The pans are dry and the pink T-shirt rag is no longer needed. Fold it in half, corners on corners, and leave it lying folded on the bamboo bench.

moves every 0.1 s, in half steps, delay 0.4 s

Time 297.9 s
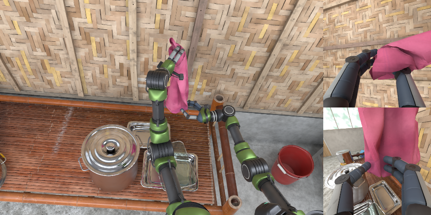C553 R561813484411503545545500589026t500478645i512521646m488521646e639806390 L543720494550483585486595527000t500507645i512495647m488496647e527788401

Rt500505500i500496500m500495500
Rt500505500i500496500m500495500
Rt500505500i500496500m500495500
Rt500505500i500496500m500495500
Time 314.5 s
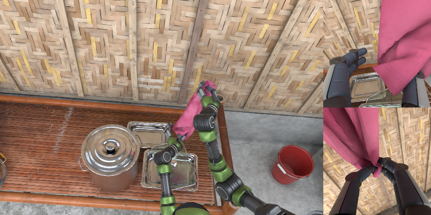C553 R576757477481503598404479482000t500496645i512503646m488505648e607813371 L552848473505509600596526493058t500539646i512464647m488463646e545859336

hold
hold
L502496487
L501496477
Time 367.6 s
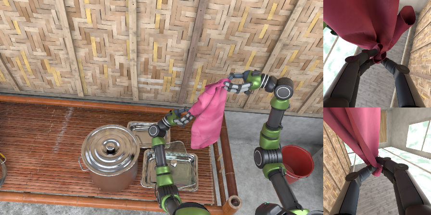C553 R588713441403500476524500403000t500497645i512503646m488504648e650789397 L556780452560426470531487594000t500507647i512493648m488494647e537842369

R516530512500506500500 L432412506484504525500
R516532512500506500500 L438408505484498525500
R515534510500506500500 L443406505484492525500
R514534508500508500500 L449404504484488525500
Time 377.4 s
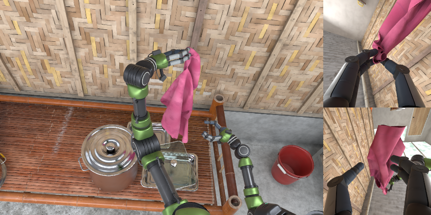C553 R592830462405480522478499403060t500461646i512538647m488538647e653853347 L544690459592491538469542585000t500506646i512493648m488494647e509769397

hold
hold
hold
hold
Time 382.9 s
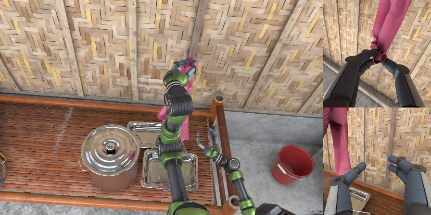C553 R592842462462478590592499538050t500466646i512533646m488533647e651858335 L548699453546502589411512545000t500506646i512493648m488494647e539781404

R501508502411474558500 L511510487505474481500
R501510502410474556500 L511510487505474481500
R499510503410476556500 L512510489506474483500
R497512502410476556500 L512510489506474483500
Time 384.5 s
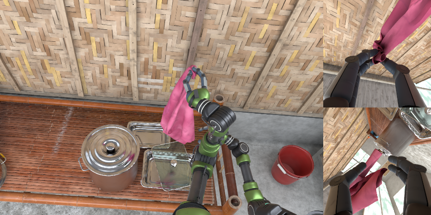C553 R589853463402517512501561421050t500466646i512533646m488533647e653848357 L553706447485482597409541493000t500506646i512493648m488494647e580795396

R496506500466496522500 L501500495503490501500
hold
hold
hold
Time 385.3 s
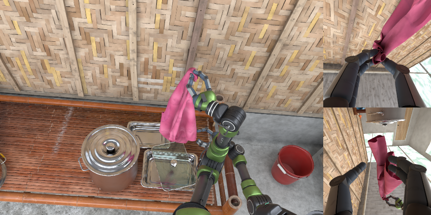C553 R587855464401484504496505400050t500466646i512533646m488533647e652845360 L554708446469478592411541480000t500506646i512493648m488494647e586799392

hold
hold
R499498498
hold
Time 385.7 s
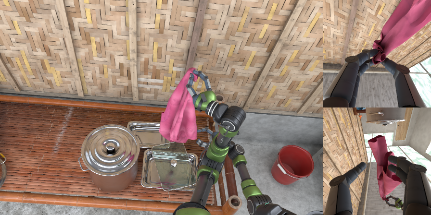C553 R587855464401484504496505400050t500466646i512533646m488533647e652845360 L554708446469478592411541480000t500506646i512493648m488494647e585799393

hold
hold
hold
hold
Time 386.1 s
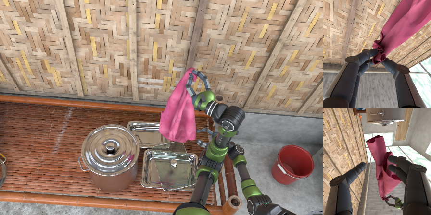C553 R587855464401484504496505400050t500466646i512533646m488533647e652845360 L554708446469478592411541480000t500506646i512493648m488494647e585799393

hold
hold
hold
hold
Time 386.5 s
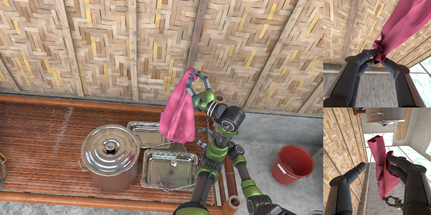C553 R587855464401484504496505400050t500466646i512533646m488533647e652845360 L554708446469478592411541480000t500506646i512493648m488494647e585799393

hold
hold
hold
hold
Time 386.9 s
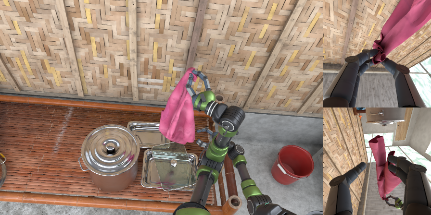C553 R587855464401484504496505400050t500466646i512533646m488533647e652845360 L554708446469478592411541480000t500506646i512493648m488494647e585799393

hold
hold
hold
hold
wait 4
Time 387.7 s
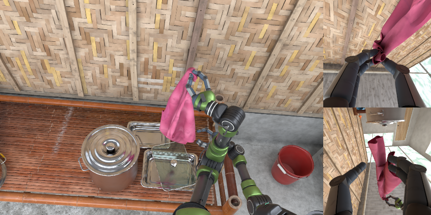C553 R587855464401484504496505400050t500466646i512533646m488533647e652845360 L554708446469478592411541480000t500506646i512493648m488494647e585799393

hold
hold
hold
hold
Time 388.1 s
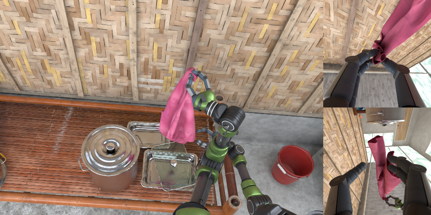C553 R587855464401484504496505400050t500466646i512533646m488533647e652845360 L554708446469478592411541480000t500506646i512493648m488494647e585799393

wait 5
L498498497500508500500
L498498497498516501500
L497498495498522501500
L497498495497524499500
L495498496497526499500
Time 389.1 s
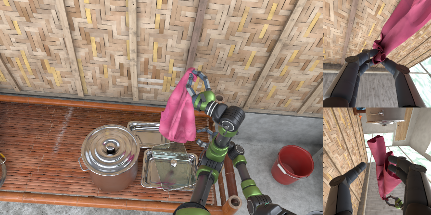C553 R587855464401484504496505400050t500466646i512533646m488533647e652845360 L554708446469478593411541481000t500506646i512493648m488494647e585799393

L496496498497526499500
L496496498498526501500
L497498495498526501500
L497498495497526499500t500469480
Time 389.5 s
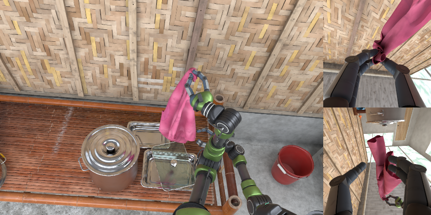C553 R587855464401484504496505400050t500466646i512533646m488533647e652845360 L554708446481479596409541491000t500506646i512493648m488494647e580798395

L497498495497526499500
L496498498497526499500
L496498498497524499500
L496498498497524499500
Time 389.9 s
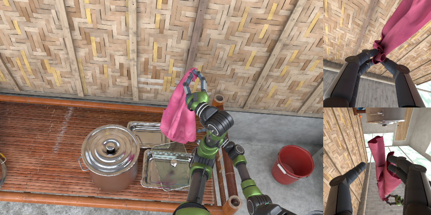C553 R587855464401484504496505400050t500466646i512533646m488533647e652845360 L553708446498480598409541506000t500506646i512493648m488494647e573797398

L498498497498522501500
hold
hold
L501498497500502500500
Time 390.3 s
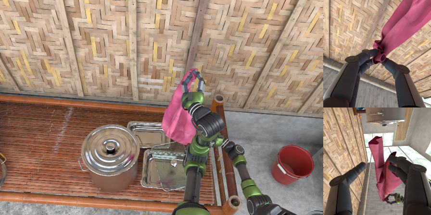C553 R587855464401484504496505400050t500466646i512533646m488533647e652845360 L553708446512482598411542519000t500506646i512493648m488494647e565795400

hold
hold
hold
hold
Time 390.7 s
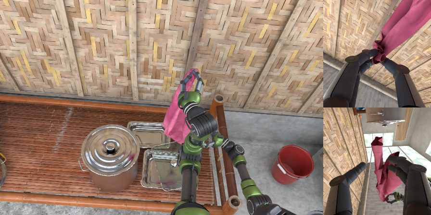C553 R587855464401484504496505400050t500466646i512533646m488533647e652845360 L553708446518483597412541524000t500506646i512493648m488494647e561795401

hold
hold
hold
hold
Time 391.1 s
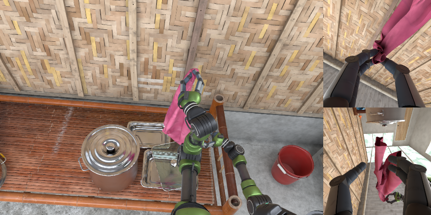C553 R587855464401484504496505400050t500466646i512533646m488533647e652845360 L553708446518483597412541524000t500506646i512493648m488494647e560795401

hold
hold
hold
hold
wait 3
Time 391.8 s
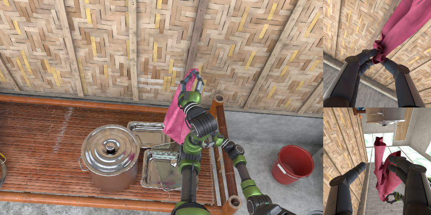C553 R587855464401484504496505400050t500466646i512533646m488533647e652845360 L553708446518483597412541524000t500506646i512493648m488494647e560795401

hold
hold
hold
hold
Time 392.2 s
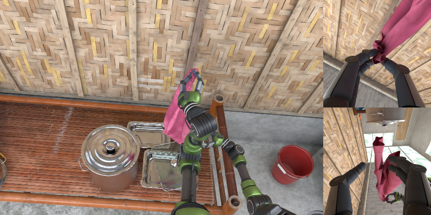C553 R587855464401484504496505400050t500466646i512533646m488533647e652845360 L553708446518483597412541524000t500506646i512493648m488494647e560795401

hold
hold
hold
hold
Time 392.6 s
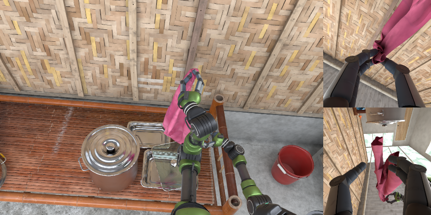C553 R587855464401484504496505400050t500466646i512533646m488533647e652845360 L553708446518483597412541524000t500506646i512493648m488494647e560795401

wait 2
R498496497t500499500
R488490486503500501500t500495500i500505500m500505500
R474484478
R460484479504502500500
R452488488502502496500
R448492497501502495500
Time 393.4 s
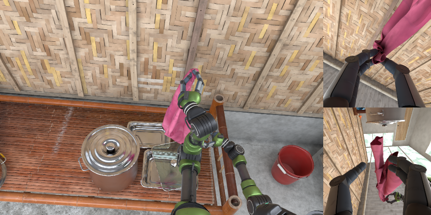C553 R587855464401484504495505400050t500466646i512533646m488533647e652846360 L553708446518483597412541524000t500506646i512493648m488494647e560795401

R445494501501500493500
R447494500501500493500
R452496500501500493500
R467496498
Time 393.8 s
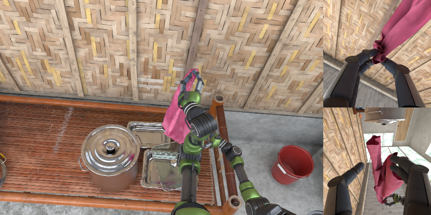C553 R580853461401485504495507400059t500461646i512537646m488537647e649847357 L553708446518483597412541524000t500506646i512493648m488494647e560795401

hold
hold
R502498499
hold
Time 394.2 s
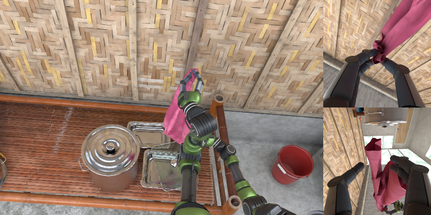C553 R571853461401489504495507400059t500461646i512538646m488537647e646846358 L553708446518483597412541524000t500506646i512493648m488494647e560795401

hold
R499498498t500502500i500498500m500498500
R495498499t500505500i500495500m500495500
R489496497
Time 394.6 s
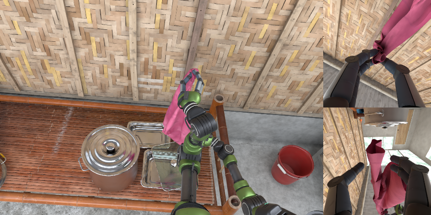C553 R570853461401489504495507400059t500461646i512538646m488537647e645846359 L553708446518483597412541524000t500506646i512493648m488494647e560795401

R485496497t500505500i500495500m500495500
R483496498t500505500i500495500m500495500
R483498498t500505500i500495500m500495500
R486498499t500505500i500495500m500495500
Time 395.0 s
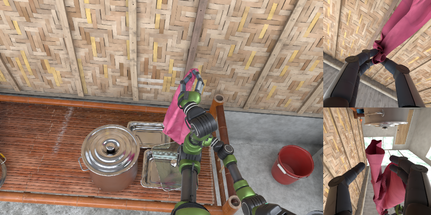C553 R569853462401489504495507400051t500466646i512534647m488533647e645845359 L553708446518483597412541524000t500506646i512493648m488494647e560795401

R489498497t500506500i500495500m500495500
Rt500506500i500495500m500495500
Rt500506500i500495500m500495500
Rt500506500i500495500m500495500
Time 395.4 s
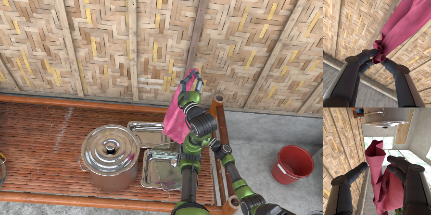C553 R566853462401489504495507400039t500472646i512528647m488528647e644845359 L553708446518483597412541524000t500506646i512493648m488494647e560795401

Rt500506500i500495500m500495500
Rt500506500i500495500m500495500
Rt500506500i500495500m500495500
Rt500506500i500495500m500495500
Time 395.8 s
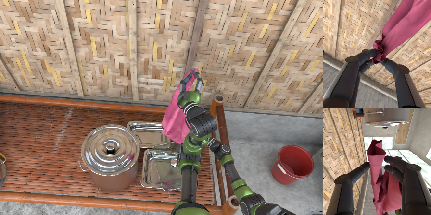C553 R565853462401489504495507400026t500479646i512522647m488522647e643844359 L553708446518483597412541524000t500506646i512493648m488494647e560795401

Rt500506500i500495500m500495500
Rt500506500i500495500m500495500
Rt500506500i500495500m500495500
Rt500506500i500495500m500495500
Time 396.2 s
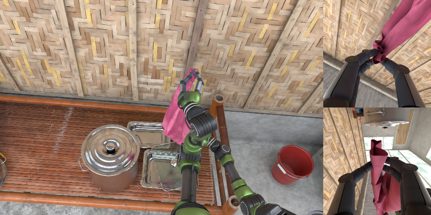C553 R565853462401489504495507400014t500485646i512517647m488517647e643844359 L553708446518483597412541524000t500506646i512493648m488494647e560795401

Rt500506500i500495500m500495500
Rt500506500i500495500m500494500
Ri500495500m500494500
Ri500494499m500493499
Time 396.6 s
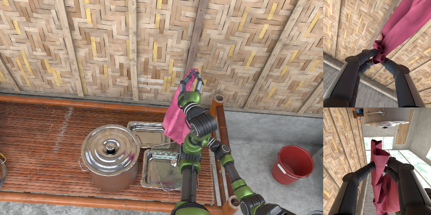C553 R565853462401489504495507400001t500493646i512511647m488511647e643844359 L553708446518483597412541524000t500506646i512493648m488494647e560795401

Ri500493499m500492499
Ri500492499
Rt500505498i500497499m500495498
Rt500516492i500489495m500487494
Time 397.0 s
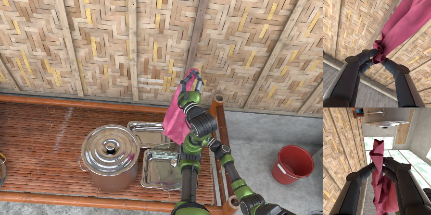C553 R565853462401489504495507400000t500495647i512508648m488508648e643844359 L553708446518483597412541524000t500506646i512493648m488494647e560795401

Rt500526484i500481489m500479489
Rt500532477i500474485m500473484
Rm500474485
Rt500531479i500475486
hold
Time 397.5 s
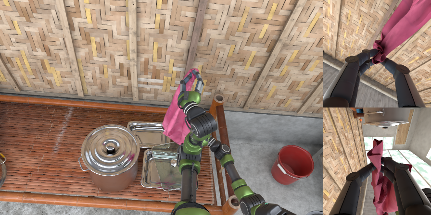C553 R565853462401489504495507400000t500495647i512506648m488506648e643844359 L553708446518483597412541524000t500506646i512493648m488494647e560795401

hold
hold
hold
hold
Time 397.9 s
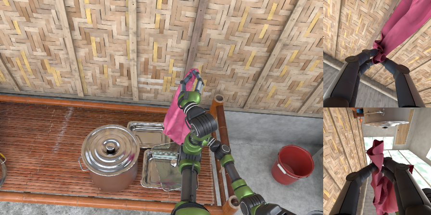C553 R565853462401489504495507400000t500496646i512506647m488505648e643844359 L553708446518483597412541524000t500506646i512493648m488494647e560795401

hold
hold
hold
hold
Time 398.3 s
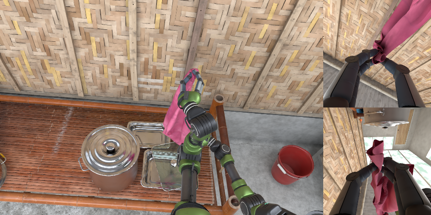C553 R565853462401489504495507400000t500496646i512506647m488505648e643844359 L553708446518483597412541524000t500506646i512493648m488494647e560795401

hold
hold
hold
hold
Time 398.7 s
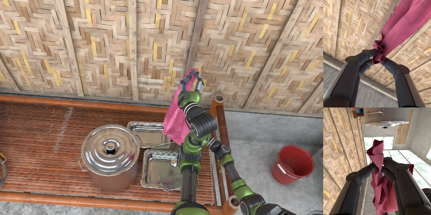C553 R565853462401489504495507400000t500496646i512506647m488505648e643844359 L553708446518483597412541524000t500506646i512493648m488494647e560795401

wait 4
R510490526509508500500 L500504491504500500500
R520482555517516497500 L494512485512500500500
R531472579526522497500 L488520479514502501500
R538466587530526497500 L482526476514502501500
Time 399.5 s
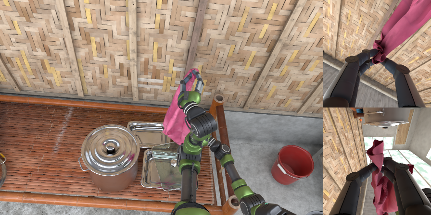C553 R565853462401489504495507400000t500496646i512506647m488505648e643844359 L553708446518483597412541524000t500506646i512493648m488494647e560795401

R541462587532528496500 L478528473512504500500
R543458584532530496500 L473530474509506500500
R545454575532530496500 L470534476504508500500
R547452570532528496500 L466536476503510501500
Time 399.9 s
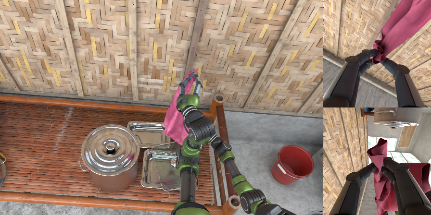C553 R570849473401490514485520403000t500496646i512506647m488505648e643839367 L551711443519476595412539527000t500506646i512493648m488494647e558801399

R544452560533524493500 L464534477501520502500
R542452554533522488500t500530480 L460532479499528505500
R542454545532520487500 L459532480495536507500
R540454537531518485500 L459532480493538508500
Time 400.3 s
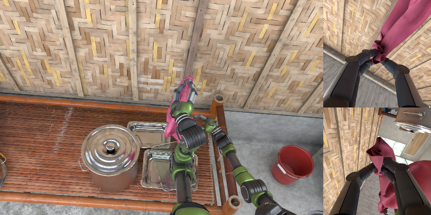C553 R578841489405487529468540414000t500496646i512506647m488505648e643829376 L546718439524473593414538533000t500506646i512493648m488494647e549809396

R539450533531516482500e510420550 L458534478490532506500
R543446531533518481500e511418544 L455534477489524504500
R546440529533520481500 L454538480488514502500
R548438523534520483500 L451540482488506500500
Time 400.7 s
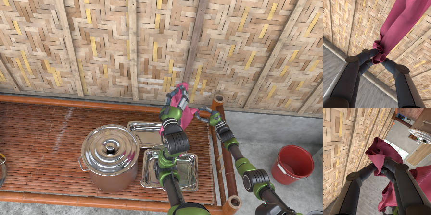C553 R584834498408488537463556426000t500497646i512506647m488505648e644818385 L540723436540476588419536547000t500506646i512493648m488494647e528815391

R546436520534518483500 L449542488490502499500
R546434515536516482500e519492505 L447542491492500498500
R543432510536514482500e520488507 L445544497496500498500
R542430506537512481500 L444544499501500497500
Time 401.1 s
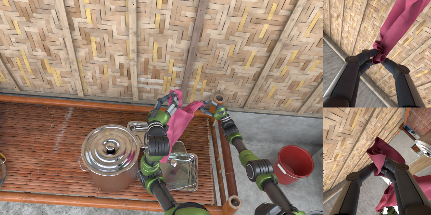C553 R591826504411490545463573443000t500497646i512506647m488505648e646807391 L531730433550482585424539552000t500506646i512493648m488494647e513818383

R542428501537510481500 L445544501505502497500
R543428499537508481500e524464518 L446544503505502497500
R539428496537506481500e522458518 L448544506505504497500
R536426495537508481500e523460519 L449542508502506499500
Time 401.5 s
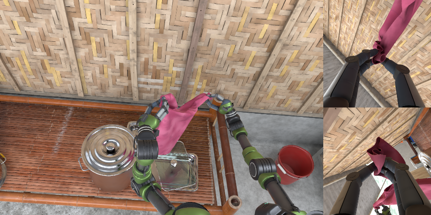C553 R599815508414489551467587463000t500497646i512506647m488505648e650806392 L522738433550484585425542551000t500506646i512493648m488494647e508825375

R529426495537508481500e518476508 L452542509500512500500
R528422496536508479500e516484504 L454540508498514501500
R524424493536508479500e516484504 L458540508498516501500
R520424491536508479500e516478507 L462538510498516501500
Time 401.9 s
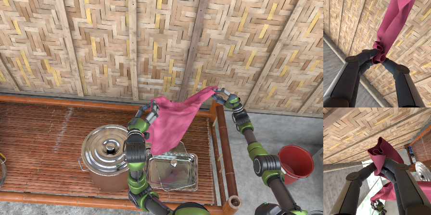C553 R605803509416488552477596485000t500497646i512506647m488505648e653801394 L512746434551481584427541554000t500506646i512493648m488494647e506833365

R518424487537508481500 L467538510498516501500
R514424485537508481500 L472536511499516503500
R512424481537506481500 L476536511498516504500
R509426479536506479500 L480534514498516504500
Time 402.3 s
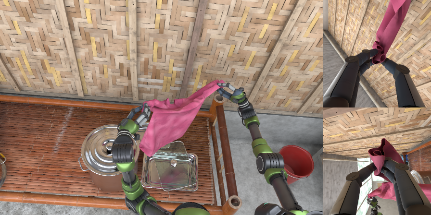C553 R609790509417487554489599508000t500497646i512505647m488505648e656798395 L504753436559483579432542560000t500506646i512493648m488494647e503836359

R508426477536506479500 L483532514498514501500
R505432476535506480500 L485528513498514501500
R505440476532504484500 L491524512498512501500
R504452479525504488500 L493518508498510501500
